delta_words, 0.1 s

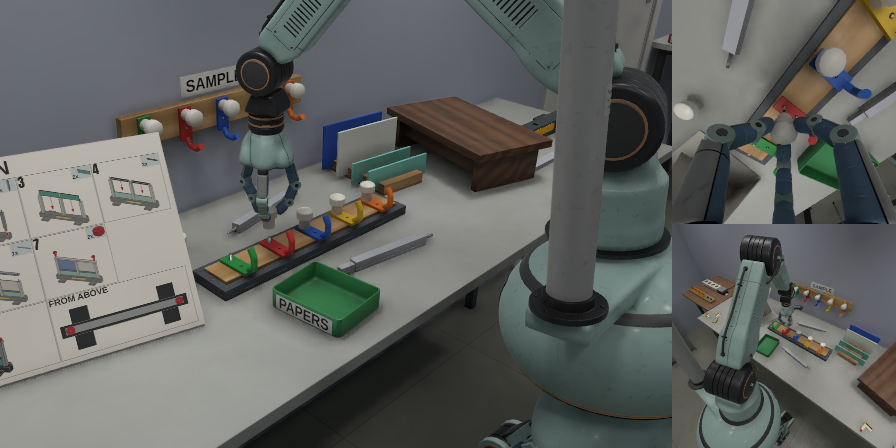R -100 560 1106, 1 100 1, 82 -1 -58, 25, tips 0 -21 146, 18 10 146, -17 10 146. Base. Camera 662, 2 47 88, 100 -4 0

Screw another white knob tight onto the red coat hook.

R down 5 tipaway 0 close 14t500515493i482489489m518489490
